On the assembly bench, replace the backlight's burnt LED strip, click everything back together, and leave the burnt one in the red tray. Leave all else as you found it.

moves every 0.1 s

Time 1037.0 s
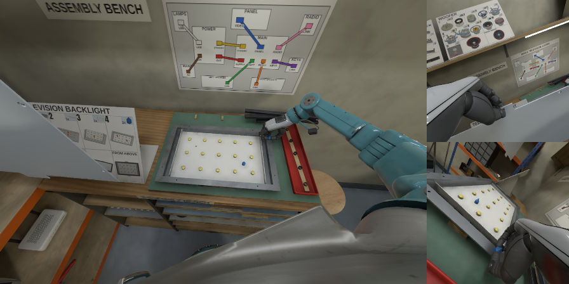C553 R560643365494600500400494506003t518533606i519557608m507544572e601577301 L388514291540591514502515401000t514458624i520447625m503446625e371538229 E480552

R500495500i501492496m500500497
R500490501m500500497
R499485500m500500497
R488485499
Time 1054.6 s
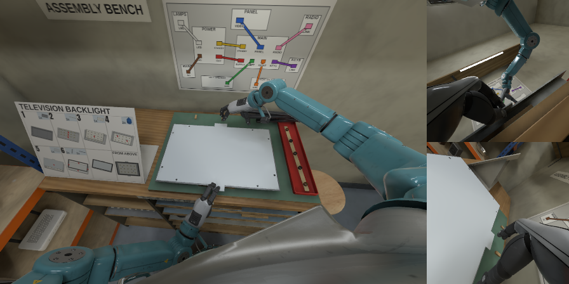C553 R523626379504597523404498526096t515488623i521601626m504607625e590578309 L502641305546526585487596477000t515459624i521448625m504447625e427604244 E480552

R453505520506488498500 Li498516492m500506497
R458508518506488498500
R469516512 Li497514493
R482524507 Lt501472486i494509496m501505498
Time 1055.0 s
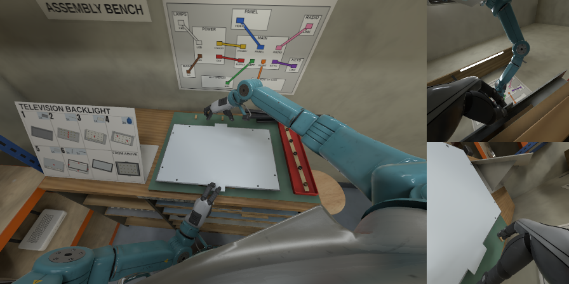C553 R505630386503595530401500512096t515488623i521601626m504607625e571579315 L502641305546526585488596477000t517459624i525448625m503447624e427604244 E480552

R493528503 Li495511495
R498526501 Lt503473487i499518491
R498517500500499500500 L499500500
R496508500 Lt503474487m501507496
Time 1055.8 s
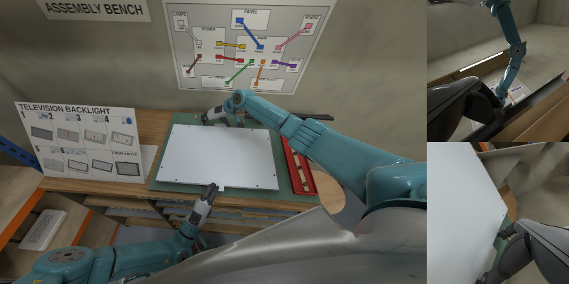C553 R501641387503595530401500511096t515487623i521601626m504607625e563582315 L502642305546527585487596477000t514459624i518447625m504446624e426604244 E480552

L499500500i501521489
hold
Li499518491
R501493499i500497500m500494500 L500501500500500500500t501486495i498509497m500503499
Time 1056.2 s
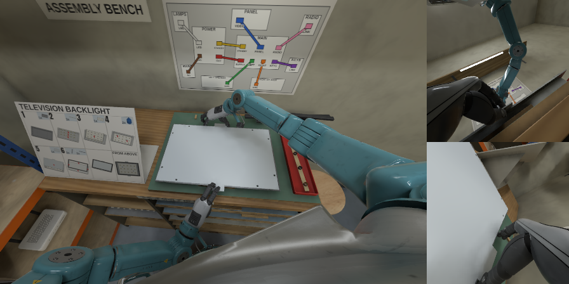C553 R501641387503595530401500511096t515486622i521601626m504606625e563582315 L502641305546526585488596477000t515459624i522448625m504447624e427604244 E480552

R502482499i500492500m500489500 Lt499500500i499500500m500499500
R506471501500501500500i500492499m500488500 Lt499501500i499499500
R510463502500502500500m500488500 Lt500501500i499499500m500498500
R516467503499506501500i501494499m500488500 Lt500502500i499498500m500498500
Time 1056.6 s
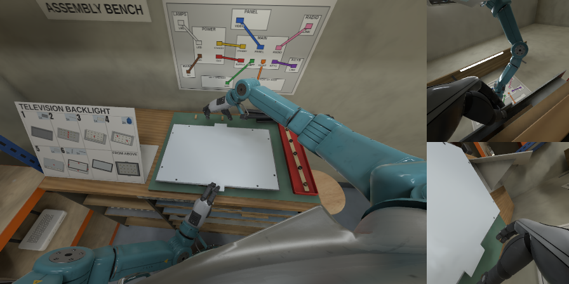C553 R504628387504595530401500513089t515488623i521591625m504592625e569579316 L502642305546526585488597477001t515461624i521445625m504444625e427604244 E480552

R520481503498512502500i500489500m500488500 Lt500502500i500498500m500497500
R525494503497517503500i500488500m500488500e523498495 L498500496t500508500i500492499m500492500
R531499504497519504500i500488500m500488500 L495499487i501491499m500493500
R535500504498519504500i500488500m500488500 L489498480i500494500m500496501
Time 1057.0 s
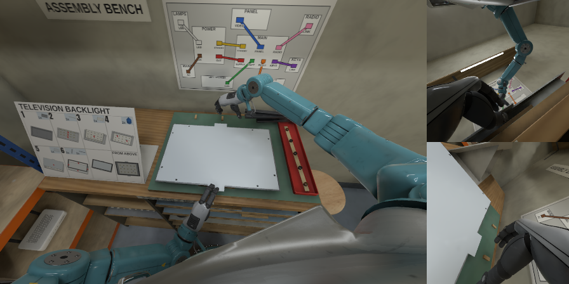C553 R516625388506597525407496537074t515488623i521577625m504577625e579578314 L500641302546526585487596477015t515468624i521437624m504437625e425604243 E480552

R536499504498518503500t500509503i500498500m500500499 L484497477499500500500
R536499504497518503500t500522503i500494499m500498499 L476494480498500502500
R536499505497519503500t500508501i500496500m500496500 L466489484496500503500t500501500
R537499505497519503500t500507499m500496500 L460486487494501503500
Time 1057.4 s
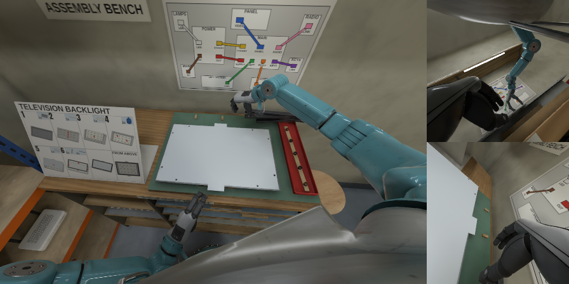C553 R529624390508598520419494558054t515503626i521571625m504573625e588578310 L491639294545531584485595473017t515469624i521436625m504437625e412601238 E480552

R536499504498519503500t500503498m500496500 L458485487494501503500e454474492
R536499504498518503500t500508499 L458484487494500503500
R537499505497518503500t500511500 L459484488494500503500
R537499505497519503500t500513500 L459485488494500503500
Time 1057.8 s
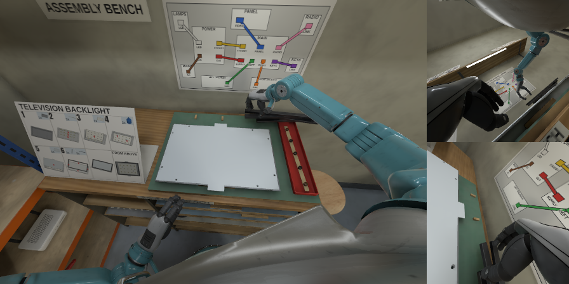C553 R545624392508599514437493578046t515509624i521569625m504569625e595577306 L473633288544541580480591464018t515469624i521436625m504437625e393589232 E480552

R536500504497519503500t500514500 L458485488494500503500e464469473
R536499504498518503500t500504499i500498499m500499500 L462487488495501503500e470471472
R537499505498518503500t501514498i500490498m500495499 L469488490496501503500
R537499505497519503500t500502500i500501500m500500501 L480492494
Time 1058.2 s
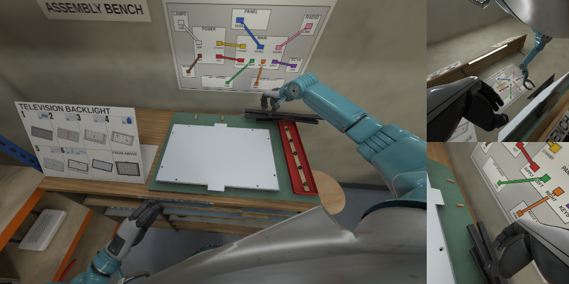C553 R562623394505600508464494593027t516523624i521564624m504567624e600575304 L456627283542550576476587456018t515469624i521436625m504437625e380577222 E480552

R537499505497519503500t500504501i500503501 L491497498499500500500
R537500504497519502500m500503501 L498500500
R537499504498519502500
R536499504498518503500
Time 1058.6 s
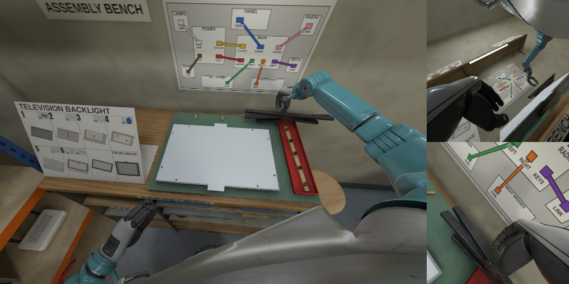C553 R577623396503600503491497600030t515524625i521569626m504569626e602574302 L455626282542550576476587456018t515469624i521436625m504437625e379575220 E480552

R534499504497518503500
R528502504498515502500
R518508503499509501500
R509510501500504500500
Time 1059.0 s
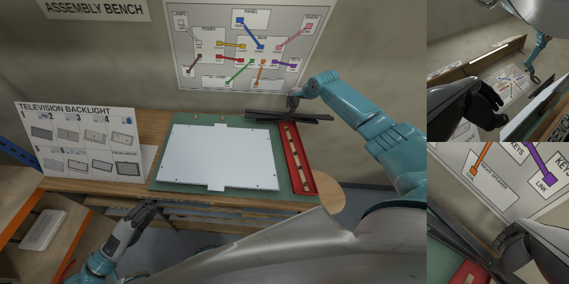C553 R587625397500600500509500600030t515524625i521569626m504569626e603573303 L455626282542550576476587456018t515469624i521436625m504437625e379575220 E480552

R504506500
hold
R500500500500500500500
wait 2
R500506500
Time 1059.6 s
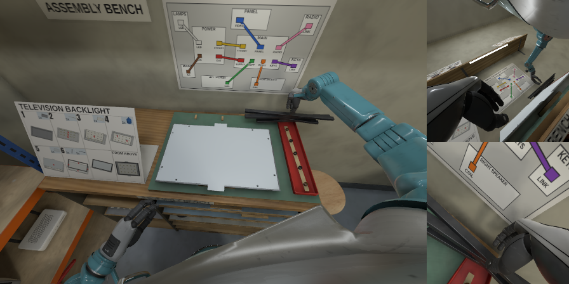C553 R588626397500600500510500599030t515524625i521569626m504569626e602574302 L455626282542550576476587456018t515469624i521436625m504437625e379575220 E480552

R500511500500499500500
R500514500
R500513500500499500500
R500508499500499500500
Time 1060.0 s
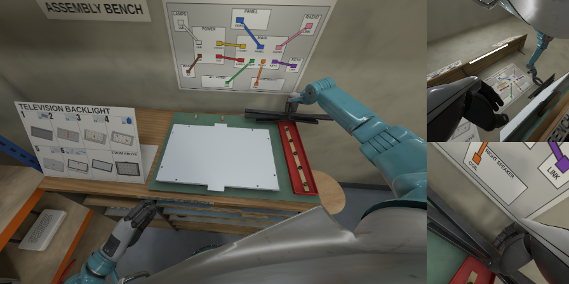C553 R588631397500600500509500600030t515524625i521569626m504569626e601575302 L455626282542550576476587456018t515469624i521436625m504437625e379575220 E480552

R500503499
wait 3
Rt500505500i500496500m500497500
Rt500507500i500494500m500494500
Ri500494500
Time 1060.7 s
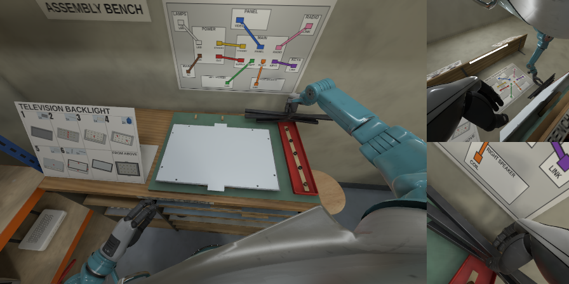C553 R588632397500600500509500600026t516527625i521567626m504568626e601576302 L455626282542550576476587456018t515469624i521436625m504437625e379575220 E480552

Rt500505500i500494500m500494500
Rt500506498i500496499m500498499
Rt501517494i500489496m500495498
R498499499t502525490i499484493m500493496
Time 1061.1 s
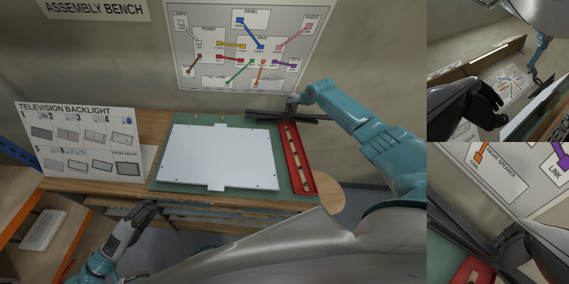C553 R588632397500600500509500600016t515532624i521562626m504563625e601576302 L455626282542550576476587456018t515469624i521436625m504437625e379575220 E480552

R492493493t502521492i499486495m500494497
R484487484t502521493i499485495m500493497
R473489474500499500500t502521492e517496485
R465494466
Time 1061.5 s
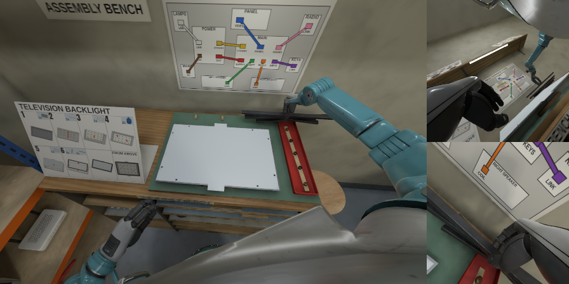C553 R582628391500600500508500600014t515533624i521562625m504563625e606575298 L455626282542550576476587456018t515469624i521436625m504437625e379575220 E480552

R461498462t502520493
R461500462
R461500462499499500500t502518494i500487496m501494498
R460500462
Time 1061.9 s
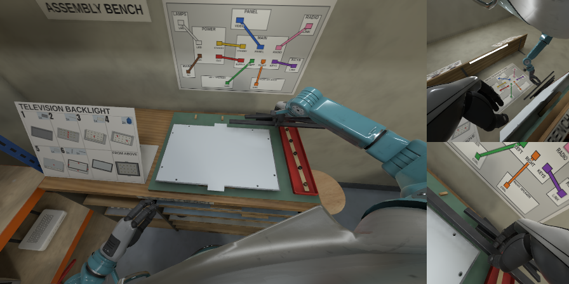C553 R566628375500600500507500600015t515533624i521562625m504563625e609576292 L455627282542550576476587456018t515469624i521436625m504437625e379575220 E480552

R460500462t502517494
R460500463500499501500i499488496m500494498
R461500463t502516495i499489496
R461500462499499500500t502515495
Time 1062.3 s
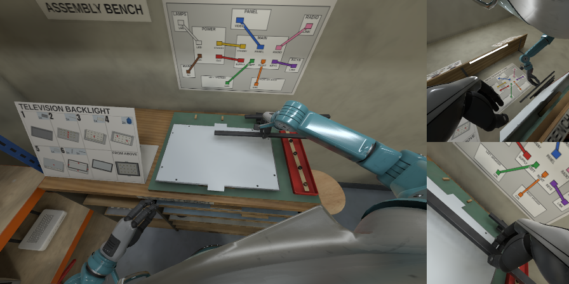C553 R549627359500600501506499600015t515533624i522562626m504563625e607582290 L455627282542550576476587456018t515469624i521436625m504437625e379575220 E480552

R461500462499499500500m500495498e484517500
R460500463e481518501
R460500463500499500500
R460500463
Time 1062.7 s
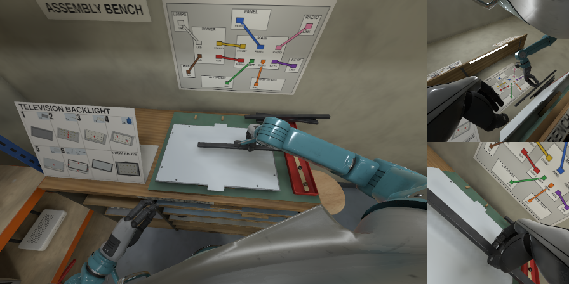C553 R535627344500600500505500600015t515532624i522562625m504563625e599590289 L455627282542550576476587456018t515469624i521436625m504437625e379575220 E480552

R460501463499499500500
R460501464499499500500
R459501464
R459502464500499500500
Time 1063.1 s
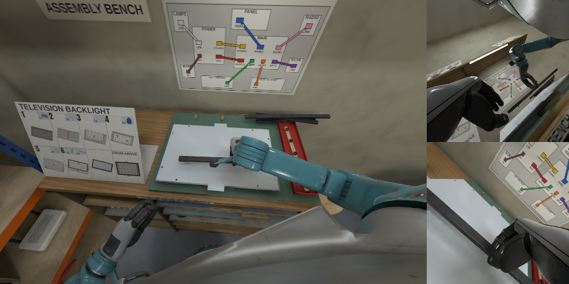C553 R516628327500600500504500600015t515532624i522562625m504563625e585600288 L455627282542550576476587456018t515469624i521436625m504437625e379575220 E480552

R462503463e462517496
R466504465500499500500t503516495m500495498e467513494
R478510475e480509492
R490516487
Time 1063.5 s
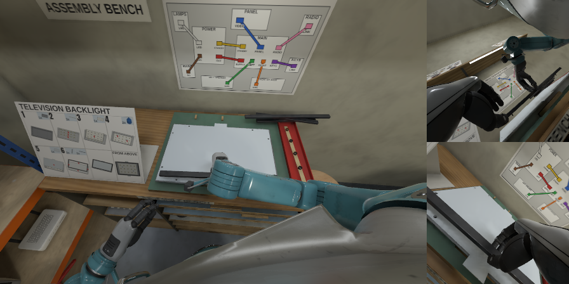C553 R503630313500600500503500600015t516532624i522562625m504563625e572606285 L455627282542550576476587456018t515469624i521436625m504437625e379575220 E480552

R498513495
hold
R500501500
hold
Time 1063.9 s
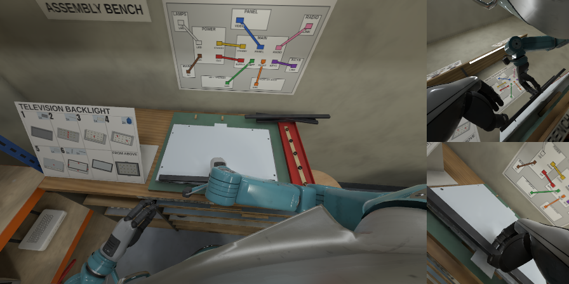C553 R502633311500600500503500600015t516532624i522562625m504563625e572606283 L455627282542550576476587456018t515469624i521436625m504437625e379575220 E480552

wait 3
R500499501
hold
hold
R500500500
hold
hold
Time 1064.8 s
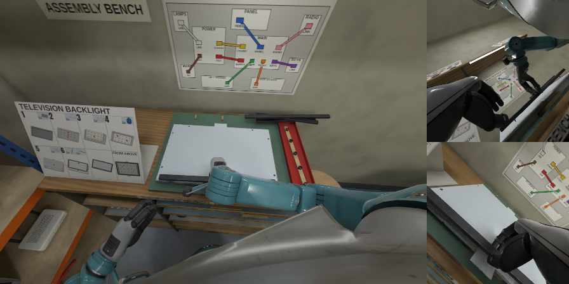C553 R502633312500600500503500600015t516532624i522562625m504563625e572606283 L455627282542550576476587456018t515469624i521436625m504437625e379575220 E480552

R500503500501500500500
R501506500503501501500
R501507500503501501500
R500506500502501501500
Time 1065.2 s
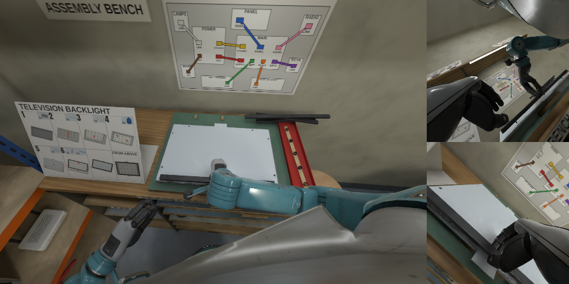C553 R502636312499600503504497600015t516532624i522562625m504563625e573607282 L455627282542550576476587456018t515469624i521436625m504437625e379575220 E480552

R500505500
R500505500
R500505500
R500505500
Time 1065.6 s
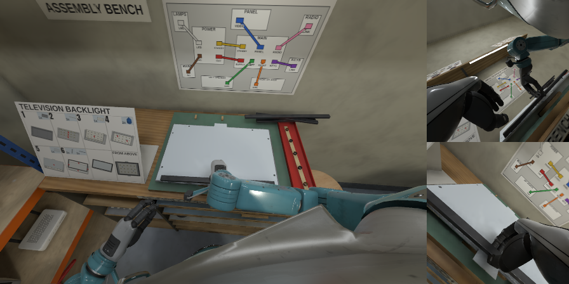C553 R502637312498600504504496600015t516532624i522562625m504562625e573607282 L455627282542550576476587456018t515469624i521436625m504437625e379575221 E480552

Rt503517495i499488496
hold
Rt503518494
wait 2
R500502500
R500501500
R500501499500501500500
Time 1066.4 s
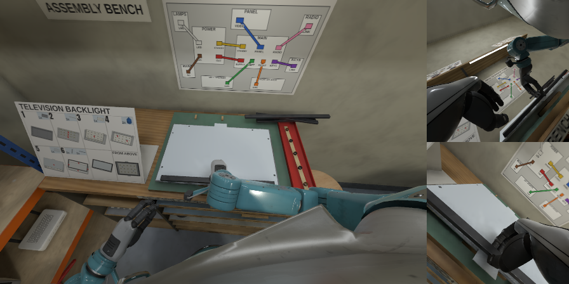C553 R502637312498600504505496600015t516532624i522562625m504562625e574607281 L455627282542550576476587456018t515469624i521436625m504437625e379575220 E480552

R499501499500502500500
R499501498i499487495
R499501499500501500500
R499503499
